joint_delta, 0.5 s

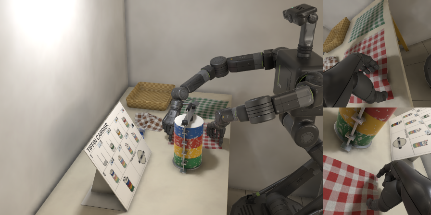R joints 80 17 -97 56 106 -40 -32, 604 -21 27, 1 1 -100, 47 88 1, 40, tips 15 9 124, 15 84 125, 6 44 74, -10 40 66, -21 39 59. L joints 94 32 -123 109 88 -22 -11, 380 26 27, 0 -1 -100, -12 99 -1, 59, tips 15 -9 125, 21 -84 126, 4 -84 125, -12 -85 122, -28 -87 110. Torso joints 297. Base. Camera 709 1528 954, -3 -90 -44, -100 3 0

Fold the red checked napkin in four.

R493497502493499503494499t500499500i500499500m500500500r500501499l499500500 L492498498494494504500501t500500500i500500500m500500500r500500500l500500500 B500500500
